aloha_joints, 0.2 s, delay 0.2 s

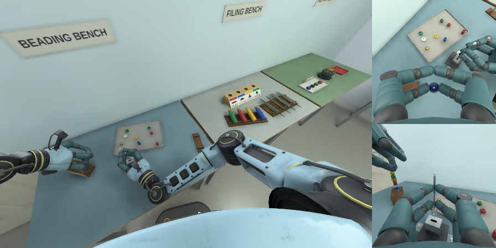R joints 52 1 -115 92 -49 -70 -160, 394 194 115, 79 61 0, 61 -79 0, 1, tips 19 -8 131, 19 9 132, -19 9 131, -19 -9 131. L joints 100 105 -113 133 -95 47 -101, 402 309 163, 46 -35 -82, -61 -79 0, 0, tips 19 6 108, 19 -7 108, -19 -15 109, -19 15 109. Torso joints 703. Base. Camera 125 -12 616, 60 -13 -79, -21 -98 0
[1.739, 1.838, -1.968, 2.328, -1.654, 0.826, -1.770, 0.00, 0.019, 0.006, 0.108, 0.019, -0.007, 0.108, -0.019, -0.015, 0.109, -0.019, 0.015, 0.109, 0.908, 0.025, -2.009, 1.609, -0.848, -1.229, -2.789, 0.01, 0.019, -0.008, 0.131, 0.019, 0.009, 0.132, -0.019, 0.009, 0.131, -0.019, -0.009, 0.131, 0.703, 0.000, 0.000, 0.000]

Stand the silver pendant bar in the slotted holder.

[1.738, 1.839, -1.969, 2.328, -1.654, 0.825, -1.771, 0.00, 0.019, 0.005, 0.108, 0.019, -0.006, 0.107, -0.019, -0.012, 0.108, -0.019, 0.011, 0.107, 0.887, 0.008, -2.017, 1.573, -0.861, -1.235, -2.778, 0.00, 0.019, -0.005, 0.130, 0.019, 0.005, 0.131, -0.019, 0.007, 0.130, -0.019, -0.006, 0.130, 0.703, 0.000, 0.000, 0.000]
